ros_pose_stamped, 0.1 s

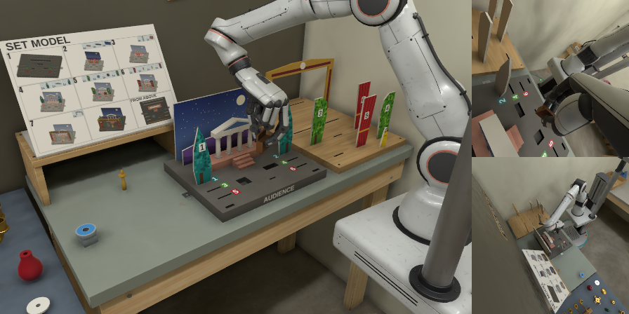R 486 181 948, -7 11 -99, -82 -57 -1, 15, tips 22 47 176, 34 84 178, 8 82 178, -14 60 80, -31 60 72. Base. Camera -344 761 1436, 76 -44 -48, -50 -86 1
pose: {position: {x: 0.4856, y: 0.1806, z: 0.9481}, orientation: {x: -0.883, y: 0.465, z: 0.057, w: 0.033}}
gripper: {position: 0.0148}
thumb: {thumb_x: 0.0218, thumb_y: 0.0470, thumb_z: 0.1760}
index: {index_x: 0.0336, index_y: 0.0840, index_z: 0.1777}
middle: {middle_x: 0.0084, middle_y: 0.0822, middle_z: 0.1777}
ring: {ring_x: -0.0142, ring_y: 0.0602, ring_z: 0.0795}
little: {little_x: -0.0310, little_y: 0.0596, little_z: 0.0722}
base: {forward: 0.0000, left: 0.0000, turn_left: 0.000}

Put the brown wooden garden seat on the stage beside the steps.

pose: {position: {x: 0.4999, y: 0.1518, z: 0.9381}, orientation: {x: -0.812, y: 0.580, z: 0.052, w: 0.040}}
gripper: {position: 0.0004}
thumb: {thumb_x: 0.0225, thumb_y: 0.0629, thumb_z: 0.1715}
index: {index_x: 0.0323, index_y: 0.0755, index_z: 0.1749}
middle: {middle_x: 0.0080, middle_y: 0.0733, middle_z: 0.1738}
ring: {ring_x: -0.0144, ring_y: 0.0606, ring_z: 0.0792}
little: {little_x: -0.0304, little_y: 0.0595, little_z: 0.0722}
base: {forward: 0.0001, left: -0.0001, turn_left: 0.000}
